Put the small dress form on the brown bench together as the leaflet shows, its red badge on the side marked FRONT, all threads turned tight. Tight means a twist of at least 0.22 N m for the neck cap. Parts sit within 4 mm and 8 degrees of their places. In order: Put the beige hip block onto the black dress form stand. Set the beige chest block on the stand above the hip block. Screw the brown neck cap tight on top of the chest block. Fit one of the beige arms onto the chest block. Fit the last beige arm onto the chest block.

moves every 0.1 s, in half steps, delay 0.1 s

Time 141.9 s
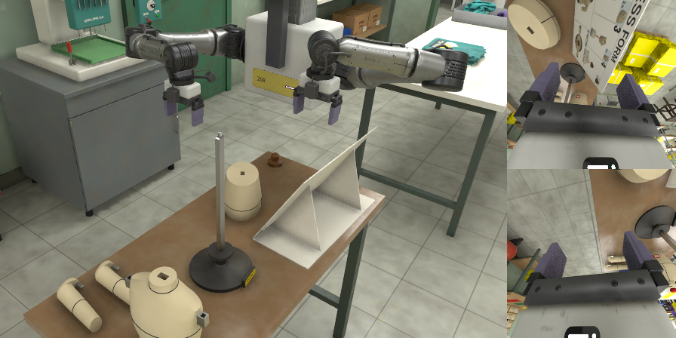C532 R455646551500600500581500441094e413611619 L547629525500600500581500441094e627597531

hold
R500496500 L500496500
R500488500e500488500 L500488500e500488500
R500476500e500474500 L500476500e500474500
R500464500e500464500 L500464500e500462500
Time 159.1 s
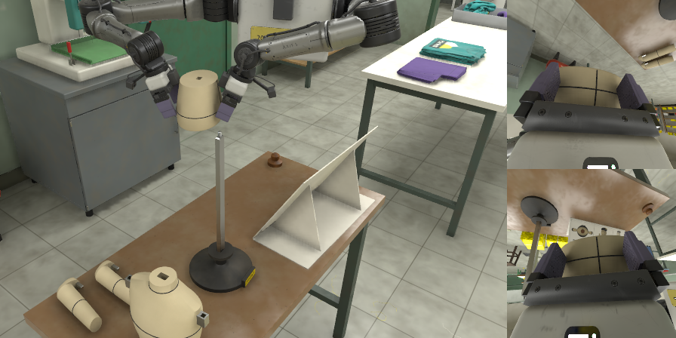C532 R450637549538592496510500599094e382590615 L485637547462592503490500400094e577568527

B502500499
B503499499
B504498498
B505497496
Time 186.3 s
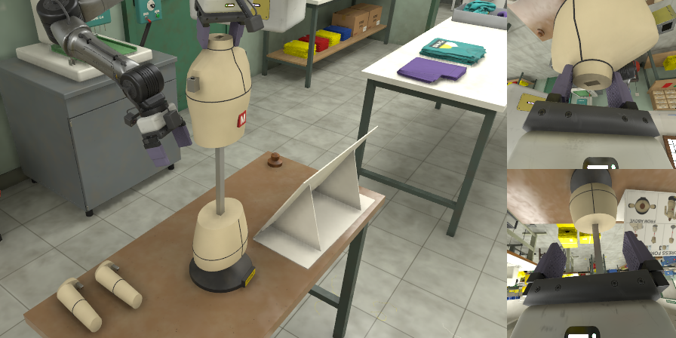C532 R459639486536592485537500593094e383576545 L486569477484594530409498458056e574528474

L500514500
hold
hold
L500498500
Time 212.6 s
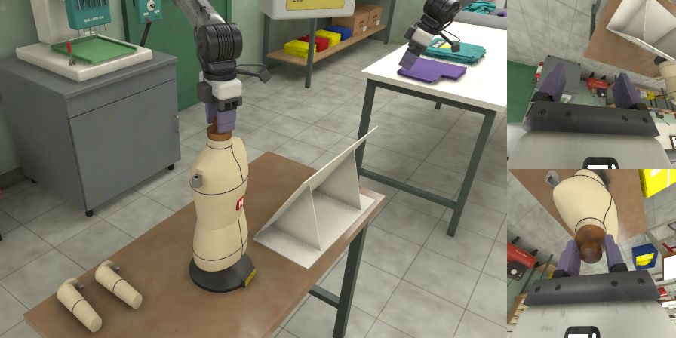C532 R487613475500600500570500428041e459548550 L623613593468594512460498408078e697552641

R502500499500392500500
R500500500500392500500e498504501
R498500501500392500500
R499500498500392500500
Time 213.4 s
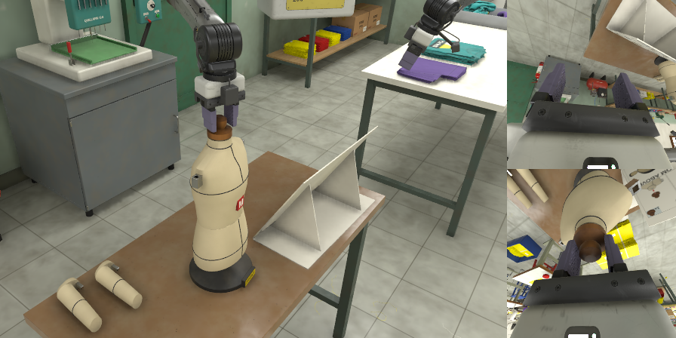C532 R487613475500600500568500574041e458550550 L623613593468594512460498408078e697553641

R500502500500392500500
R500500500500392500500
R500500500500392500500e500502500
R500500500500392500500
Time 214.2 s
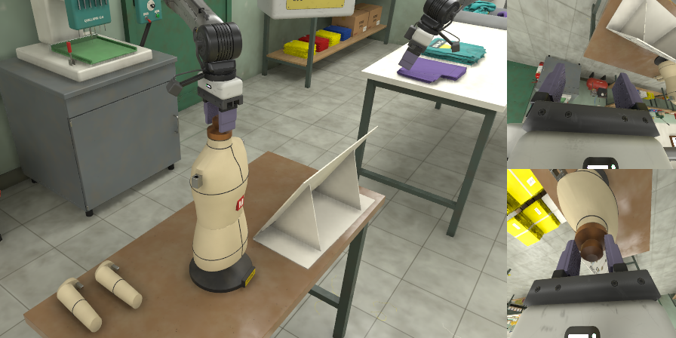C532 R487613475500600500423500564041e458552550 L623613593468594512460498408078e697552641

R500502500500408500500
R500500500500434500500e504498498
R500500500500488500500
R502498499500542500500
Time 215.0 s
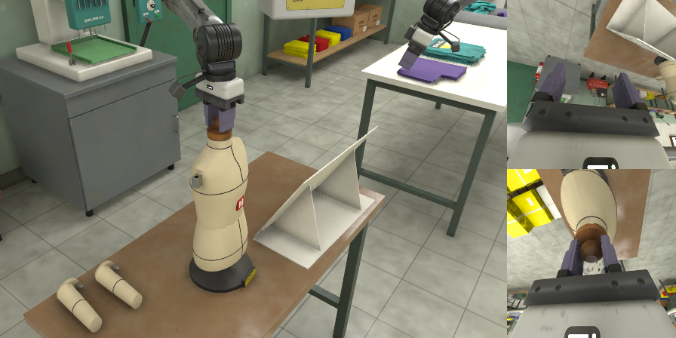C532 R486614475500600500441500580031e458552550 L623613593468594512460498408078e697552641

R502498499500610500500
R502498499500610500500e503492501
R502498499500610500500
R502498499500608500500
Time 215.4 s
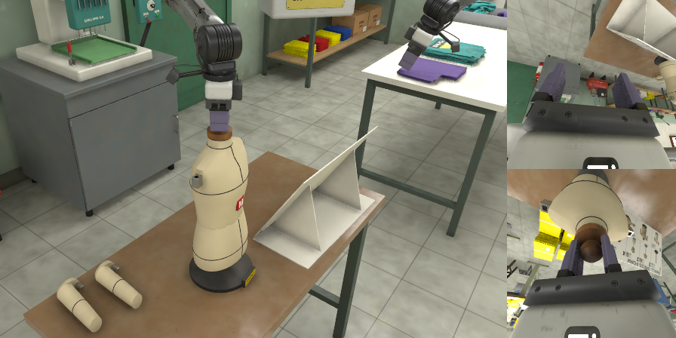C532 R486614475500600500519500598031e458551550 L623613593468594512460498408078e697552641

R503498501500608500500e504492498
R503498501499610498500
R503498501499610498500
R503498501500608500500e501492502
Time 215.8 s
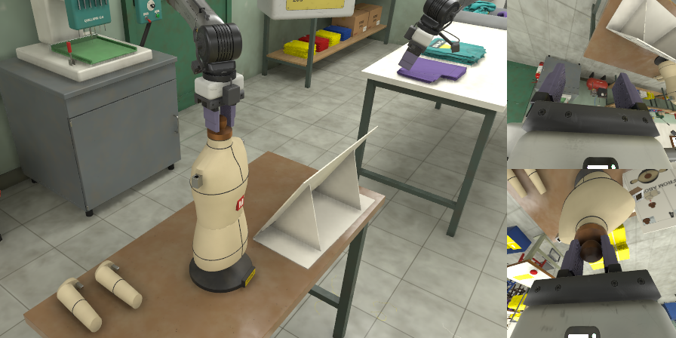C532 R486614475500600500585500553031e458550550 L623613593468594512460498408078e697553641

R503498501500608500500
R503498501500610500500
R503498501500610500500e504494498
R503498501499608498500
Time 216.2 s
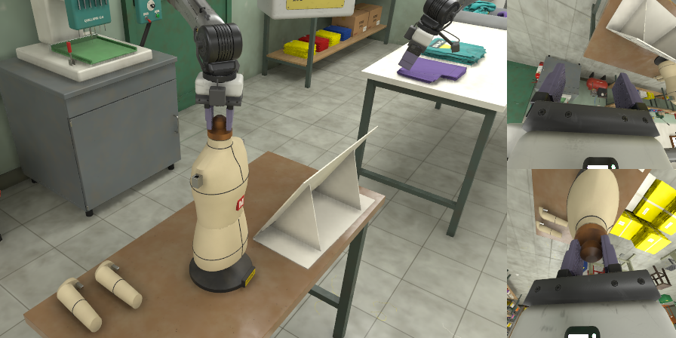C532 R486614475499600500597500474031e459549550 L623613593468594512460498408078e697552641

R503498501499608498500e504486498
R503498501502610499500
R503498501500610500500
R503500501500608500500
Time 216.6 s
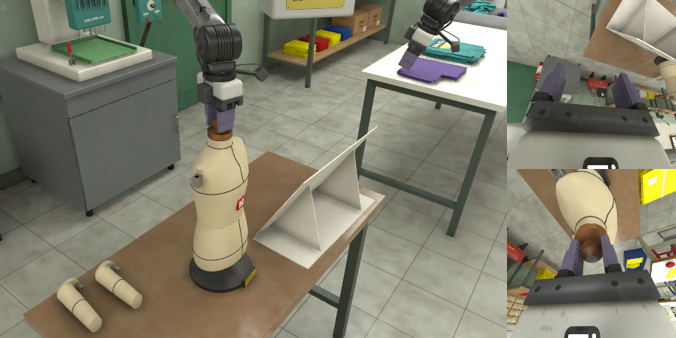C532 R486614475499600500547500412031e459547550 L623613593468594512460498408078e697552641

R502500499499608498500e505490497
R504498500499610498500
R504498500500610500500
R504498500500606500510
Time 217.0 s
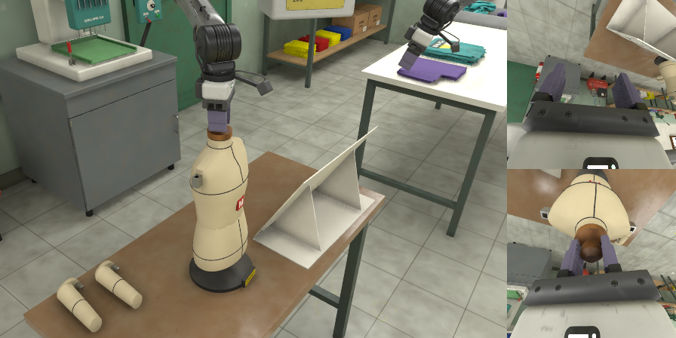C532 R486614475500600500467500405031e460546550 L623613593468594512460498408078e697553641

R504498500500590500500e506488499
R504498500500570500500
R504498498499540498500
hold
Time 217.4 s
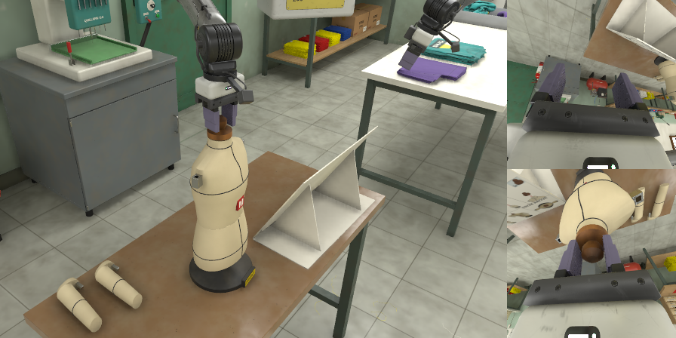C532 R487613475500600500425500434041e461544549 L623613593468594512460498408078e697552641

hold
hold
hold
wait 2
R500500500501472502500
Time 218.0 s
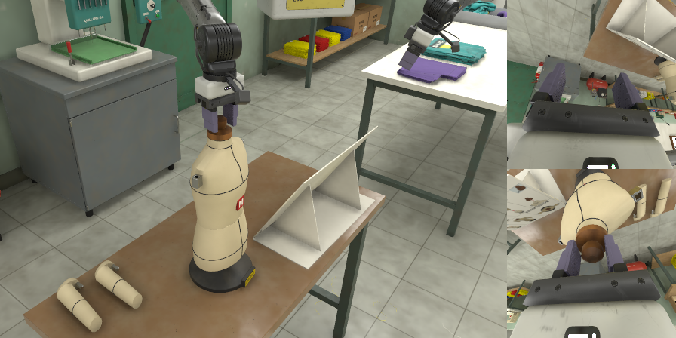C532 R487613475500600500424500435041e461544549 L623613593468594512460498408078e697552641

R500500500501442502500
R500500500500418500500
R500500500500402500500e498502501
R501500502500394500500
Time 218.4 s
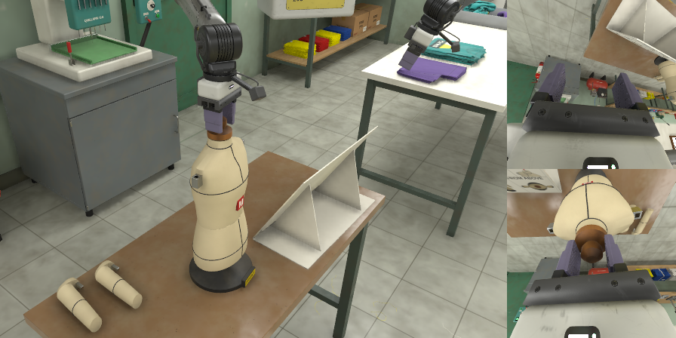C532 R487614475500600500463500407041e460546549 L623613593468594512460498408078e697552641

R502500499500390500500
R500500500500390500500e495508503
R500500500500392500500
R500500500500392500500e499504498
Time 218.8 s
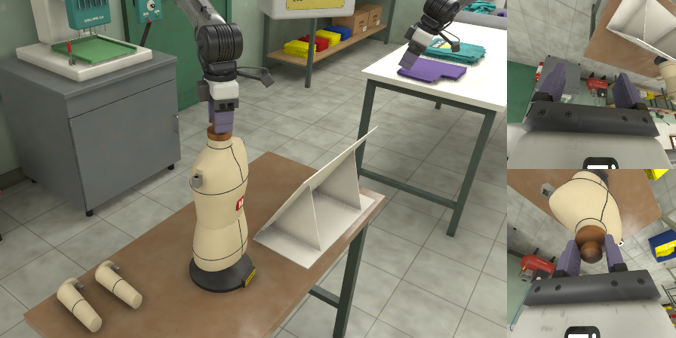C532 R487613475500600500551500414041e459547550 L623613593468594512460498408078e697552641

R498500501500392500500
R500498500500390500500
R500500500500390500500e499506498
R500500500500392500500
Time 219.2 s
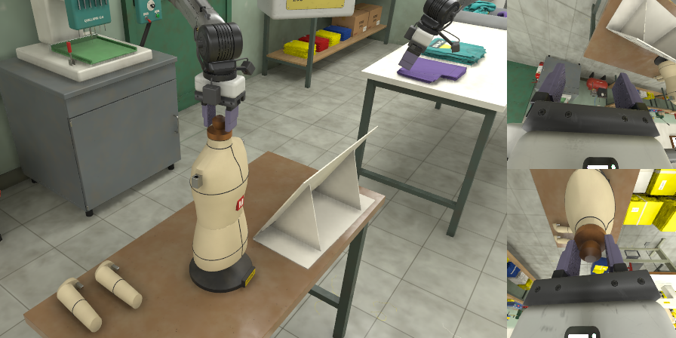C532 R487614475500600500598500479041e459549550 L623613593468594512460498408078e697552641

R500500500500392500500
R500500500501390502500e500506500
R500500500500390500500
R502500499500390500500e500502500
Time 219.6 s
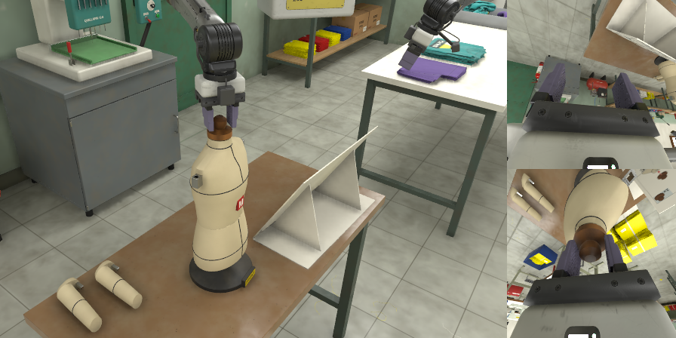C532 R487613475500600500582500557041e458550550 L623613593468594512460498408078e697552641

R500502500500392500500
R500498500500392500500
R498500501500390500500e498502501
R500500500500390500500
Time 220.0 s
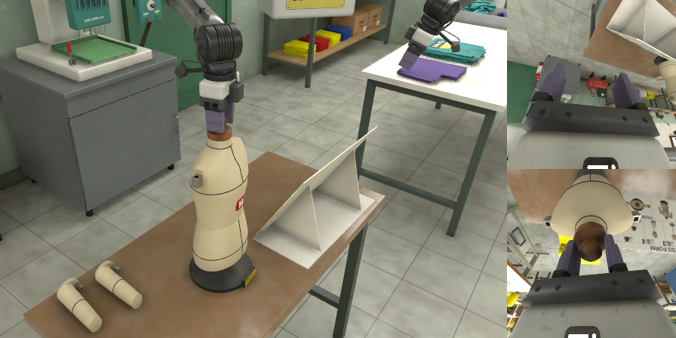C532 R487613475500600500514500599041e458551550 L623613593468594512460498408078e697552641

R502500499500392500500
R502500499500390500500e502502499
R500500500498390501500
R500498500498392501500
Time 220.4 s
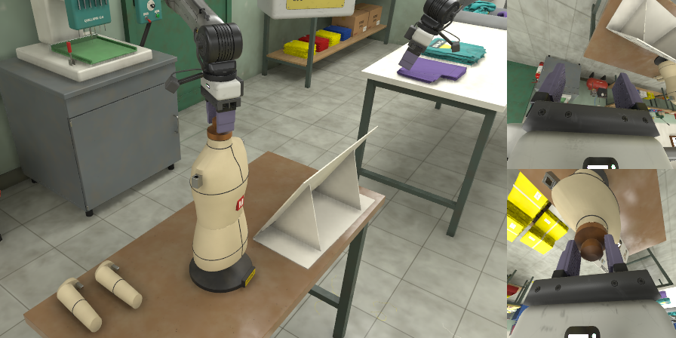C532 R487613475500600500437500578041e458552550 L623613593468594512460498408078e697552641

R498500501500394500487
R498500501500408500500e502500499 Le502500499
R499500498500434500500
R500500500500488500500
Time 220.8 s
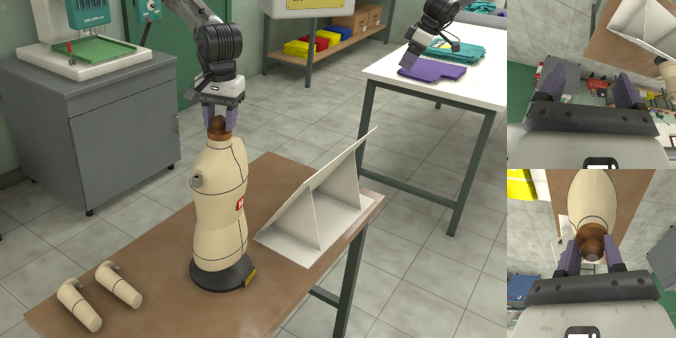C532 R486613475500600500402500522031e458552550 L623613593468594512460498408078e697552641

R502500499500542500500
R504500498500580500500
R502500499500600500500e504496498
R502500499500610500500
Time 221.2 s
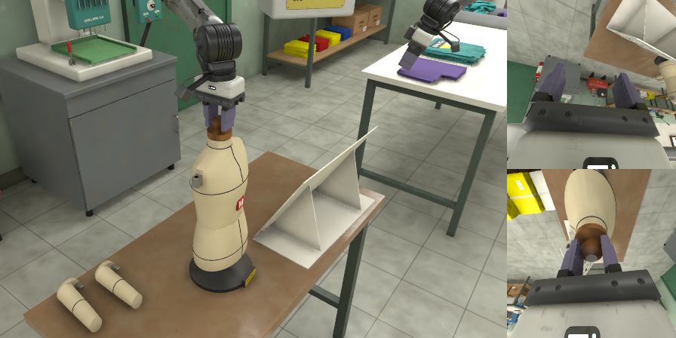C532 R486613475500600500425500566031e458552550 L623613593468594512460498409078e697552641

R502500499500610500500e503492501
R502500499500610500500
R502500499500610500500
R502500499500610500500e503492501
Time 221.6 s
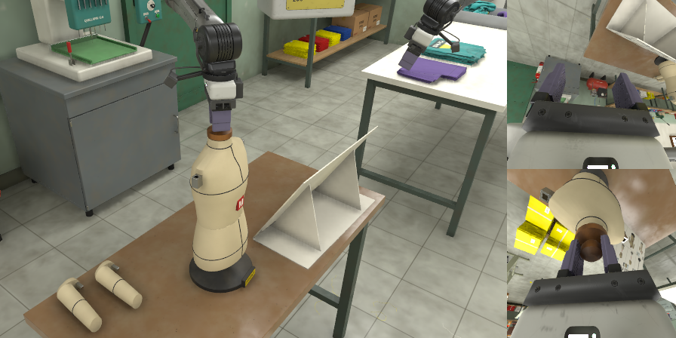C532 R486613475500600500498500600031e458551550 L623613593468594512460498408078e697552641

R502500499500608500500
R503500501500608500500
R503500501500610500500e501492502
R503500501500610500500
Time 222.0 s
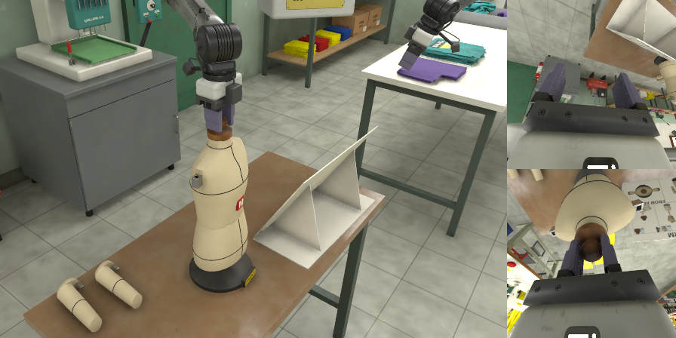C532 R486613475500600500564500577031e458550550 L623613593468594512460498408078e697552641

R503500501500608500500
R503500501500608500500
R503500501500610500500e503490501
R503500501500610500500
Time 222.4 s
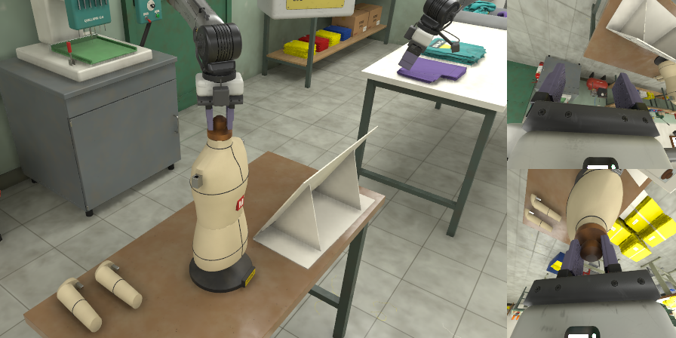C532 R486614475500600500600500505031e459550550 L623613593468594512460498408078e697552641

R503500501500608500500
R504500500500608500500e503494501
R504500500500610500500
R504500500500608500500e504490500
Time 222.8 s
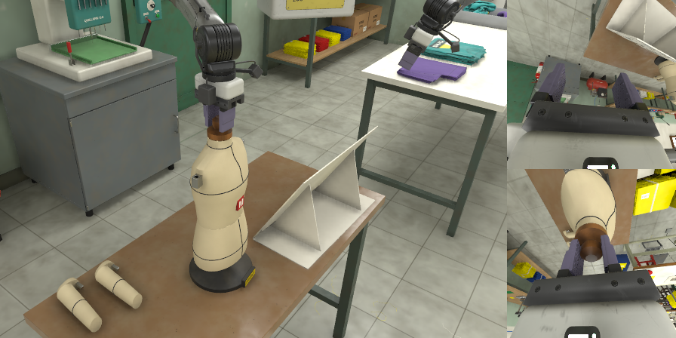C532 R486614475500600500564500423031e459548550 L623613593468594512460498409078e697552641

R504500500500608500500
R504500500500610500500
R504500500499610498500e504492498
R504500500499608498500
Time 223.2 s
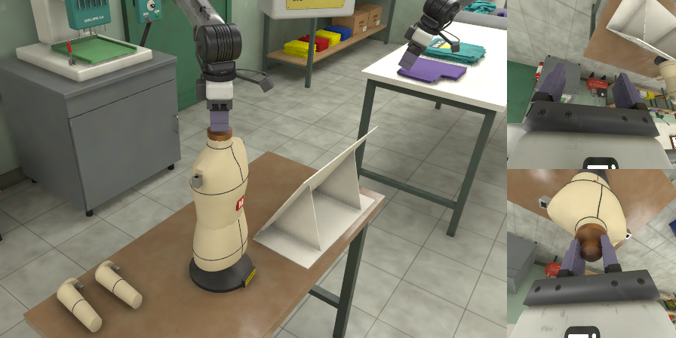C532 R486614475500600500488500401031e460546550 L623613593468594512460498408078e697552641

R504500500500606500510
R504500500500590500500e506488499
R504500500500570500500
R504500500500540500500
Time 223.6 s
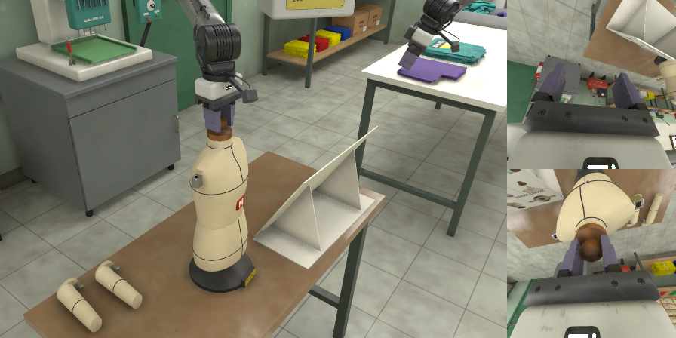C532 R486614475500600500433500426031e461545549 L623613593468594512460498408078e697552641

R502500499
hold
hold
hold
hold
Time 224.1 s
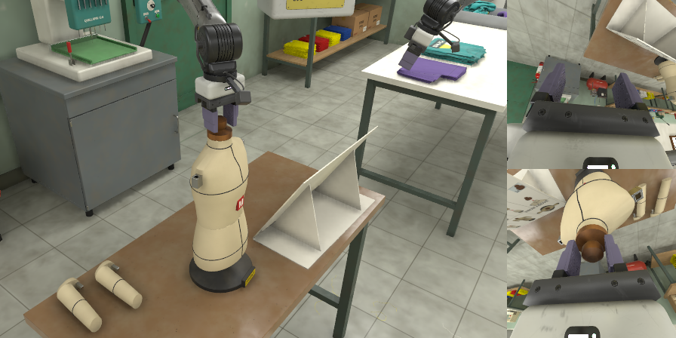C532 R487614475500600500424500434041e461544549 L623613593468594512460498408078e697552641

hold
hold
hold
R498500501
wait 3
R500500500500472500500
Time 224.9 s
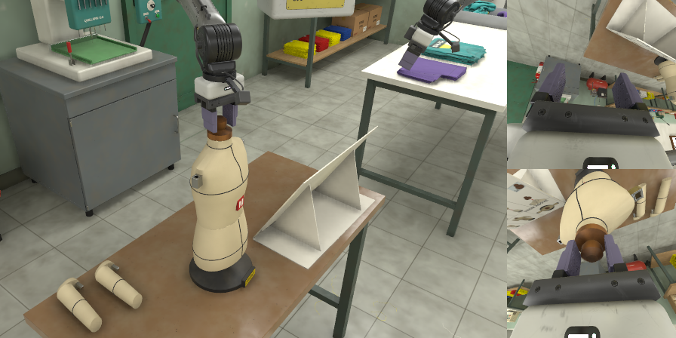C532 R486614475500600500425500434041e461544549 L623613593468594512460498408078e697552641

R500500500500442500500
R500500500500418500500
R502500499500400500500e498506501
R502500499500394500500
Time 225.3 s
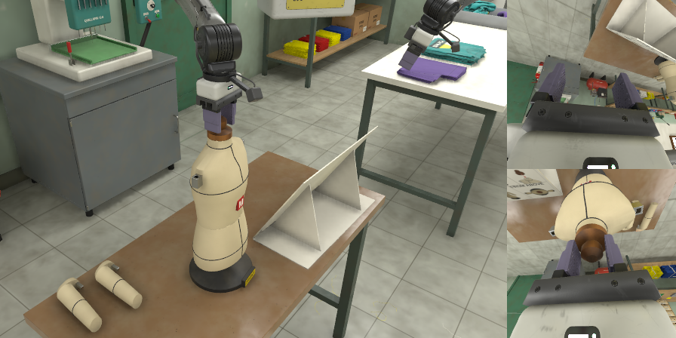C532 R486614475500600500463500407041e460546549 L623613593468594512460498408078e697552641

R500498500500392500500
R498500501500390500500e497504499
R500500500500390500500
R501498497500392500500
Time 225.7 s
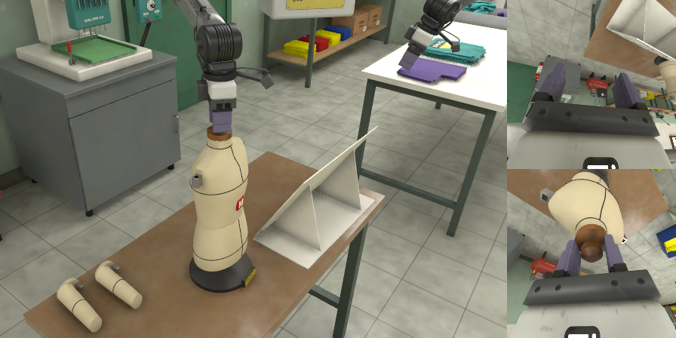C532 R486614475500600500543500410041e459547550 L623613593468594512460498408078e697552641

R500500500500392500500e496506502
R498500501500392500500
R498500501500390500500
R500502500500390500500e498504501
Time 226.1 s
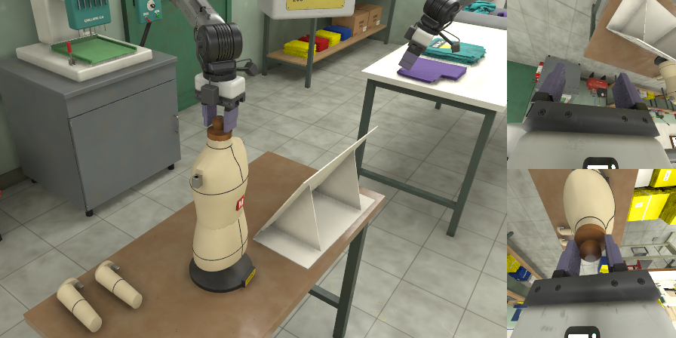C532 R486613475500600500595500469041e458549550 L623613593468594512460498408078e697552641

R502500499500390500500
R502498499500392500500
R500500500500392500500e498506501
R500502500500392500500
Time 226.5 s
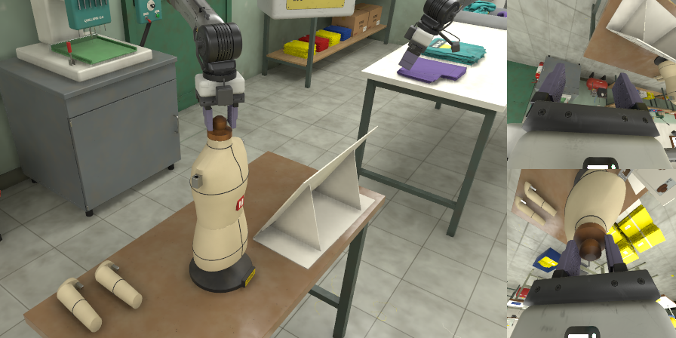C532 R487613475500600500587500549041e458550550 L623613593468594512460498408078e697552641

R500500500500390500500
R500500500501390502500e501500502
R500498500498392501500
R502498499500392500500
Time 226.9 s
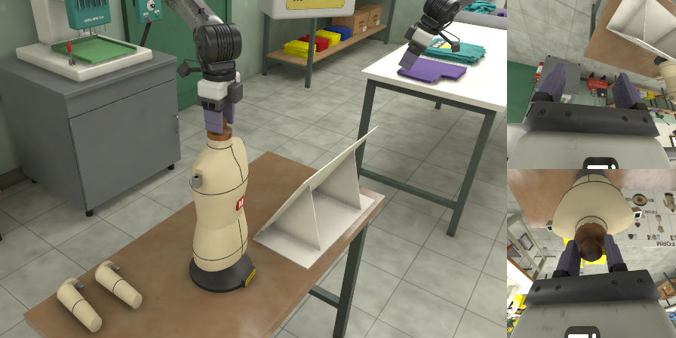C532 R487613475500600500524500597041e458551550 L623613593468594512460498408078e697552641

R498502501500392500500e498504501
R500502500500390500500
R500498500500390500500
R500500500500392500500e500502500
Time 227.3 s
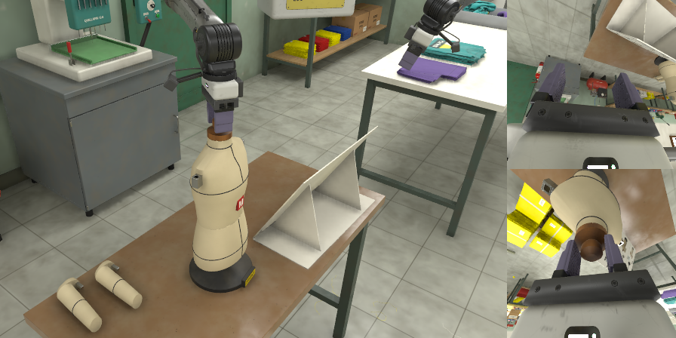C532 R487613475500600500445500583041e458552550 L623613593468594512460498408078e697552641

R500500500500394500487
R500498500500408500500
R498500501500436500500
R500500500500488500500
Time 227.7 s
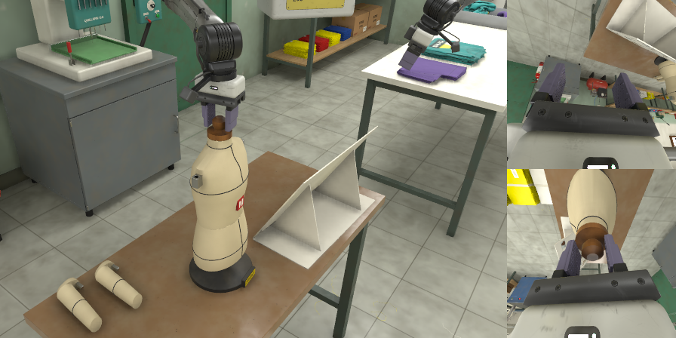C532 R487613475500600500404500527041e457553550 L623613593468594512460498408078e697552641

R500500500500542500500e501492502
R502500499500580500500
R502500499500600500500
R502500499500608500500e503494501
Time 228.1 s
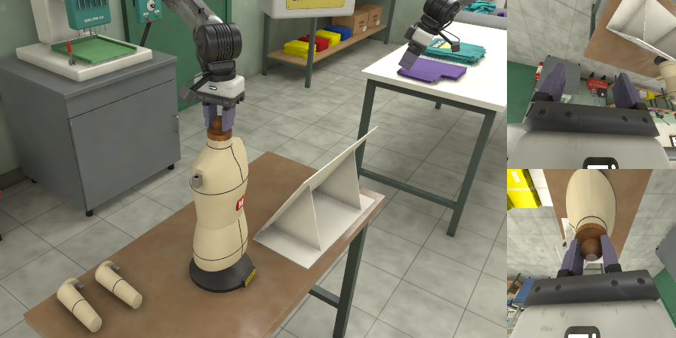C532 R486613475500600500414500551031e458552550 L623613593468594512460498408078e697552641

R502500499500610500500
R502500499500610500500
R502500499500608500500
R502500499500608500500e503490501
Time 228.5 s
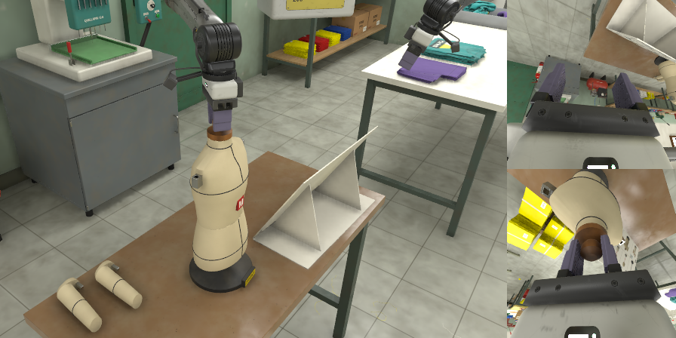C532 R486613475500600500478500598031e458552550 L623613593468594512460498408078e697552641

R502500499500610500500
R502500499500610500500
R502500499500608500500
R502500499500608500500e504494498
